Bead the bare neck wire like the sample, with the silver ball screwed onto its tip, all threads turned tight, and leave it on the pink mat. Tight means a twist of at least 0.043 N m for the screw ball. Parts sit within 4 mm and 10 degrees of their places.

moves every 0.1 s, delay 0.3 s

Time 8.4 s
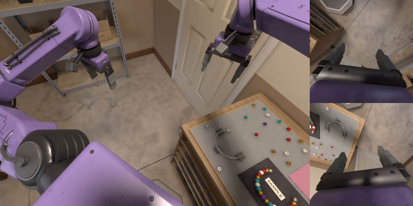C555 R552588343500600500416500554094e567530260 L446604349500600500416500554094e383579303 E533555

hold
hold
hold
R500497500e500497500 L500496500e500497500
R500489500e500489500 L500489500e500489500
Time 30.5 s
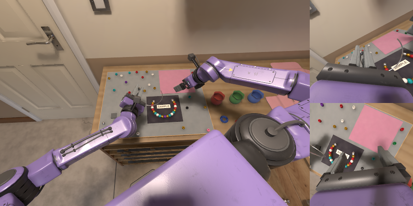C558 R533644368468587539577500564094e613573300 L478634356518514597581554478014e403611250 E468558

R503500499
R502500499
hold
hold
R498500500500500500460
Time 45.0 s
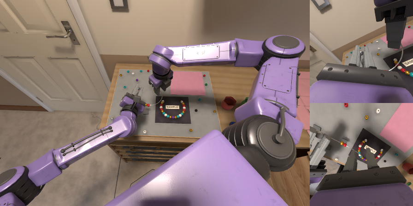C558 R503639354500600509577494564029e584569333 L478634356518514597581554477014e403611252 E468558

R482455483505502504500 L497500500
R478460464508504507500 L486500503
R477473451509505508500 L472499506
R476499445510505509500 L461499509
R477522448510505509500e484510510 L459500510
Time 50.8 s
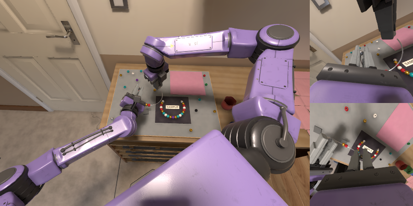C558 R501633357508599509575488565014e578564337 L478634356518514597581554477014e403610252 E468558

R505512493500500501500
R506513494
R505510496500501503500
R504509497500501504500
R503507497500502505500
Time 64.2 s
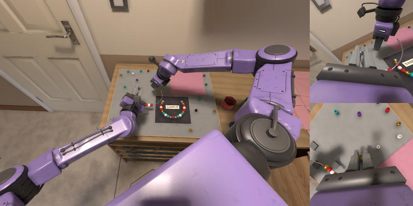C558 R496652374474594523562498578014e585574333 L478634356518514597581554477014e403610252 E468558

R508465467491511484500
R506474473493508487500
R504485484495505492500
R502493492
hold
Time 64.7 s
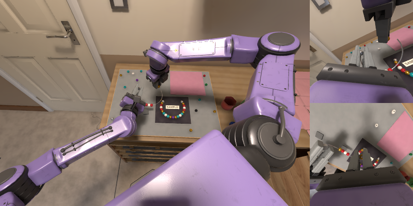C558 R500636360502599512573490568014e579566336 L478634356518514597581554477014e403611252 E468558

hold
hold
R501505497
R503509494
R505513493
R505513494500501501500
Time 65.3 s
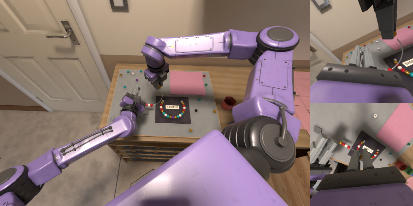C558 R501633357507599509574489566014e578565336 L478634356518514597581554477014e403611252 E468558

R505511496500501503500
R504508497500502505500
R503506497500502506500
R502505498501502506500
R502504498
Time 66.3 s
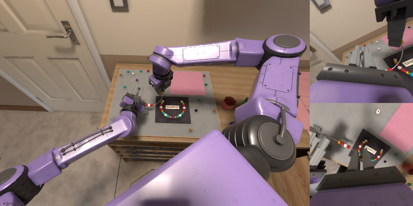C558 R503640354500600510577494564014e584569333 L478634356518514597581554477014e403611252 E468558

hold
hold
R499498501
R495490503
R490482509500499500500
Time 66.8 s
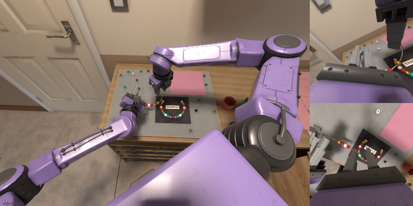C558 R503640354500600510577494564030e584569333 L478634356518514597581554477014e403611252 E468558

R479478525501496503500
R470479541503492506500
R462484555504488509500
R458491560505485510500 L500500500
R453504558506483512500e468509514
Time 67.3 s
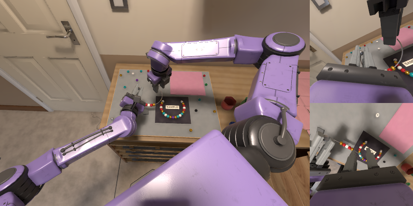C558 R499635359498599510576495565030e580566336 L478634356518514597581554477014e403611252 E468558

R449516551507482513500
R446531537507482513500
R445542525507483513500
R446550514507484513500
R447555507507484512500
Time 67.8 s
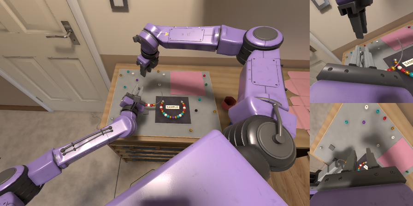C558 R481634381481597514560500580030e566569341 L478634356518514597581554477014e403610252 E468558

R448556503507484512500
R450555502506485511500
R458547502505488510500
R468536501504491508500
R481521500503494505500
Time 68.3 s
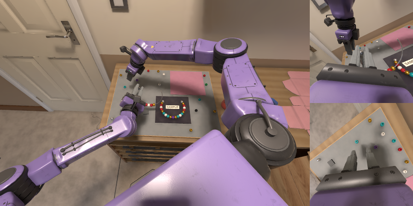C558 R459655386462591516540501592030e551582343 L478634356518514597581554477014e403610252 E468558

R491511499502497503500
hold
hold
hold
R500506500
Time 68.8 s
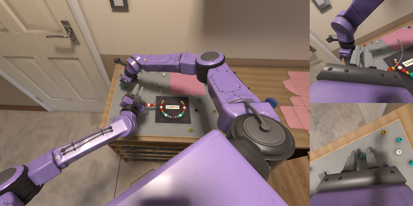C558 R449666387453587515530500596030e544589342 L478634356518514597581554477014e403610252 E468558

R500512500
R500515500
R500514500
R500510500
hold
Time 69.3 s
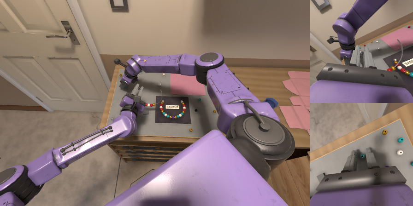C558 R448669387452587515529500596030e543591341 L478634356518514597581554477014e403610252 E468558

hold
hold
R500500500500500500470
hold
hold
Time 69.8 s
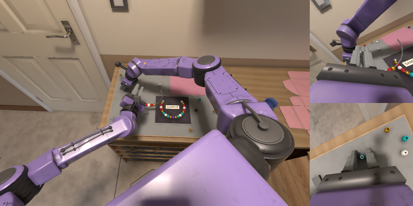C558 R448672387452587515530500596030e543592341 L478634356518514597581554477014e403610252 E468558

hold
R500498500
R500489500
R503478500500501499500
R513463499499503497500
R526452498497507494500
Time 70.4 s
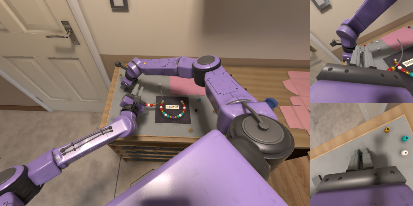C558 R448671387452587515530500596014e543592341 L478634356518514597581554477014e403610252 E468558

R538446497496511491500
R547446497495513488500e534465502
R552447496495515487500
R555449494494515486500
R557453486494516485500
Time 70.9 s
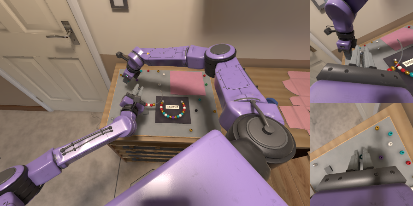C558 R459653386461591517539500592014e553580343 L478634356518514597581554477014e403610252 E468558

R558458478494517484500
R557468465494518484500
R554478455494518484500
R550490446494517484500
R545498443494516485500
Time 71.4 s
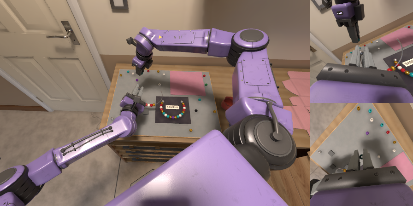C558 R482635380483597516559496581014e568568341 L478634356518514597581554477014e403611252 E468558

R536503449495513488500
R526504460496510491500
R516503475497506494500
hold
hold
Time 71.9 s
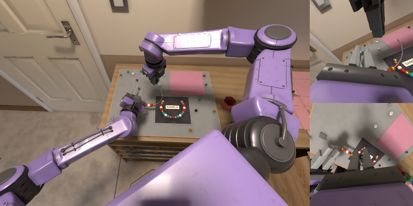C558 R499633360504599511573489567014e577564337 L478634356518514597581554477014e403611252 E468558

hold
hold
R501505497
R503509494
R505513493500500501500
R505513494500501502500
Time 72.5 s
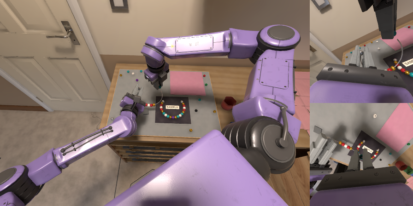C558 R501633357507599509575488566014e578564336 L478634356518514597581554477014e403611252 E468558

R505511496500501503500
R504508496500502504500
R503507497500502505500
R502505498500502506500
R502504499
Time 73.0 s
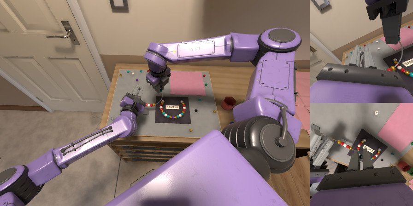C558 R502638354505599509575490565014e581566335 L478634356518514597581554477014e403611252 E468558

R501502499
hold
hold
hold
R500500500500500500516
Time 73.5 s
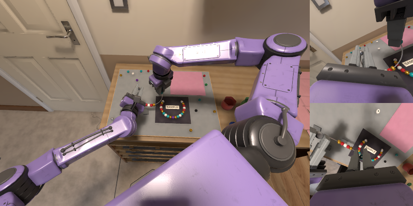C558 R503640354500600509577495564014e584568333 L478634356518514597581554477014e403611252 E468558

hold
hold
hold
R498495501
R494487504
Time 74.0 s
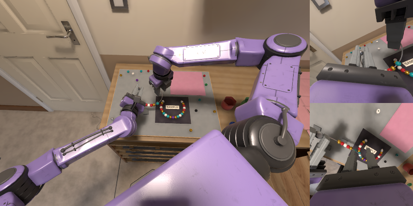C558 R503640354500600509577495564030e584568333 L478634356518514597581554477014e403611252 E468558

R492487515502499502500
R493498530505499506500
R496515544509498509500
R500530552511498512500
R502541554512497513500e509519496
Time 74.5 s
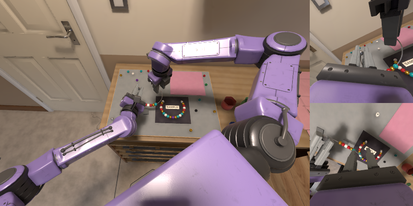C558 R501637358498599511577495564030e583567334 L478634356518514597581554477014e403611252 E468558

R503546553513497514500
R503549551513497514500
R503549548513497514500
R503545542512498513500
R502536534510498511500
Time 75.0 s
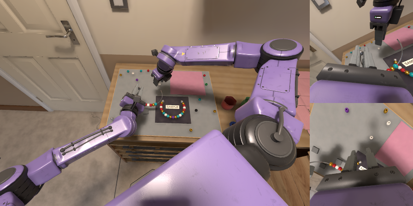C558 R501652379480594526575498566030e585573333 L478633356518514597581554477014e403610252 E468558

R502524523507499508500
R501513512504499504500
hold
hold
hold
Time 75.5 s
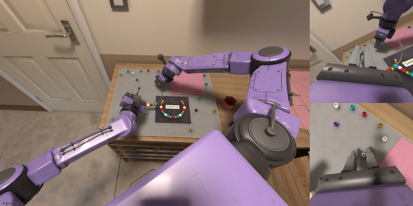C558 R502665392466587536573500568030e584578333 L478633356518514597581554477014e403610252 E468558

R500506500
R500512500
R500516500
R500515500
hold
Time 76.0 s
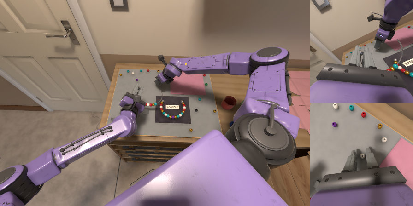C558 R502667393466587537573500568030e583579334 L478633356518514597581554477014e403610252 E468558

R500505499
hold
hold
hold
R500500500500500500470
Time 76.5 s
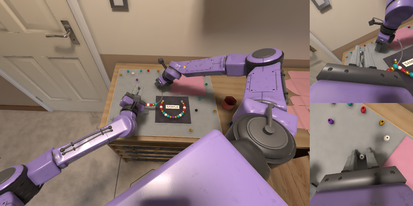C558 R502671393466587537573500568030e582580334 L478633356518514597581554477014e403610252 E468558

hold
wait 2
R500498500
R500490500
R500479498
R499465489497501497500
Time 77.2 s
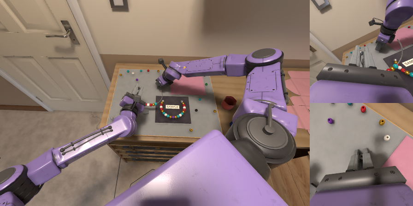C558 R502671393466587537573500568014e582580334 L478633356518514597581554477014e403610252 E468558

R499455478494501492500
R498450465491501487500
R498450456489502484500
R497451449487502482500e497483503
R497453447487503482500
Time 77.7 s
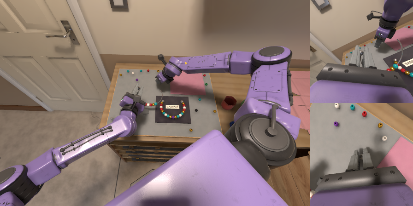C558 R502660389470589534574499567014e585575333 L478633356518514597581554477014e403610252 E468558

R497455445487502482500
R497459446487502482500
R498466453489502485500
R498475463491502488500
R499485477
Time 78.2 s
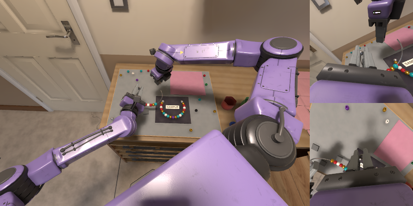C558 R501641368493598519575492566014e582568334 L478634356518514597581554477014e403610252 E468558

R500493489497500496500
hold
hold
hold
R502505497
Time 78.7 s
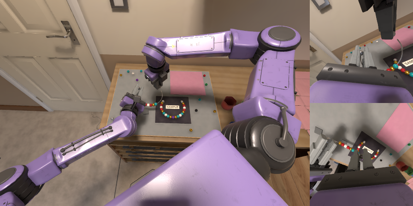C558 R501633357507599509575489566014e578564336 L478634356518514597581554477014e403610252 E468558

R504509494
R506513492500501501500
R506512494500501502500
R504511496500501503500
R503508497500501504500
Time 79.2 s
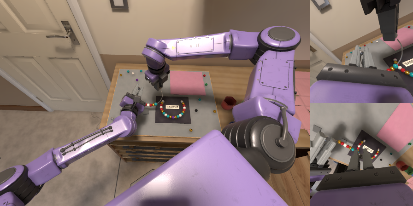C558 R502635355507599509575489566014e579565336 L478634356518514597581554477014e403610252 E468558

R503507497500502505500
R502505498500502506500
R502504498
hold
hold
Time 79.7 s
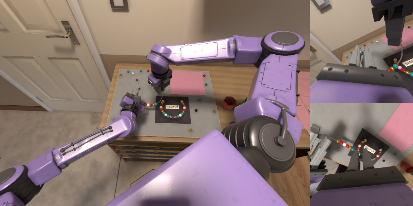C558 R503639354501600509577493564014e584567334 L478634356518514597581554477014e403610252 E468558

hold
R500500500500500500516
hold
hold
hold
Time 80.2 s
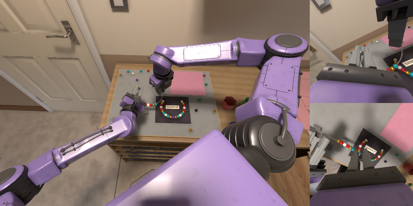C558 R504640354499600509577495564030e585568333 L478634356518514597581554477014e403610252 E468558

R499498500
R496491503
R495483506501500500500
R511480510503500502500
R531483511505499505500
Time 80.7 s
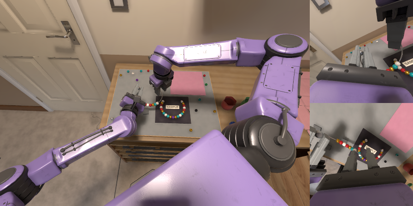C558 R503639354499600509577495564030e585568333 L478634356518514597581554477014e403610252 E468558

R552491511507498508500
R563499510508498509500
R566511509508498509500
R563521509508498509500
R557533509509498509500e537521432
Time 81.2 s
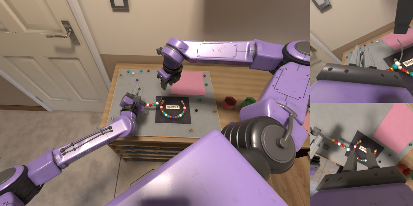C558 R516633358492598516576496565030e599571321 L478634356518514597581554477014e403610252 E468558

R553541508509498509500e528514437
R551546507509499509500e520511443
R550548507508499508500e514511451
R548548507508499509500
R546547507508498508500
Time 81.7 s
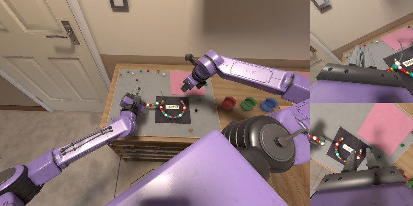C558 R540646362478594527575499567030e615579294 L478634356518514597581554477014e403610252 E468558

R538540506507499507500
R530530504506499505500
R517517502
R508508501
hold
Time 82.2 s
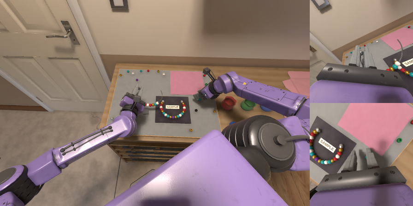C558 R557664365467588536573500568030e617583280 L478634356518514597581554477014e403610252 E468558

hold
hold
R500506500
R500511500
R500515500
R500514500
